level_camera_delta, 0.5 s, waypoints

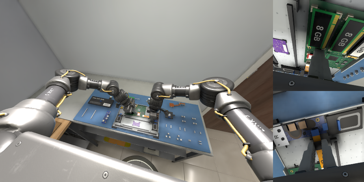R 118 654 323, 0 100 0, -22 0 -97, 15. L -6 658 366, 50 86 -11, 23 0 97, 0. Base. Head 14 48. Camera 696, 0 74 67, 100 0 0

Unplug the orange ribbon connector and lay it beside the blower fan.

R508472498500499500485 L500477502500500502500 B500500500 E499500
